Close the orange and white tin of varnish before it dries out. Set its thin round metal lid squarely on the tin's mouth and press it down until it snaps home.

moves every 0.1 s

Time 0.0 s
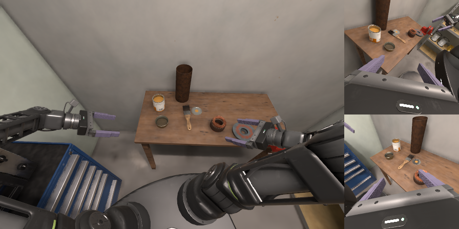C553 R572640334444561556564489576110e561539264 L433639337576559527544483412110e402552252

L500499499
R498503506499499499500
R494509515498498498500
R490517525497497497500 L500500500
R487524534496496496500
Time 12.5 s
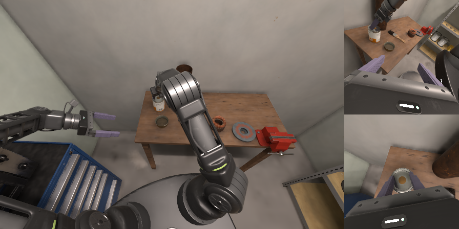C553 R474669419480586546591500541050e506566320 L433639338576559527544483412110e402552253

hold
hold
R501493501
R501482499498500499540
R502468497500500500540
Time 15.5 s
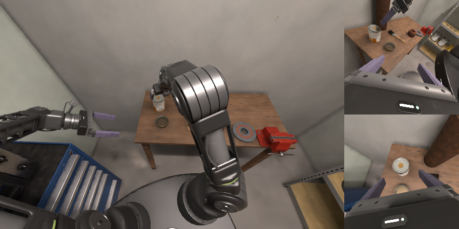C553 R483649400480587545591500541110e514547298 L433639337576559527544483412110e403552252

done
